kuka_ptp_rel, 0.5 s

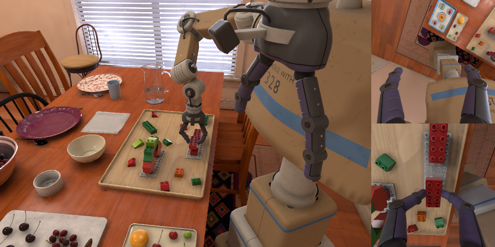R joints 63 74 -112 128 -53 -34 -17, 169 -387 76, 0 0 -100, -88 48 0, 25, tips 0 -20 145, 0 21 146. L joints 167 15 -127 114 -47 62 -82, 280 162 513, 0 0 -100, 0 -100 0, 126, tips 0 75 146, 0 -74 147. Torso joints 575. Base. Camera 468 371 695, -28 -79 -55, -94 34 -1

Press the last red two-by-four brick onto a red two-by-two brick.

R: PTP_REL {A1 -1.82, A2 -1.61, A3 -0.34, A4 -1.78, A5 2.20, A6 -0.96, A7 -0.25}
R: GRIP(10.4)
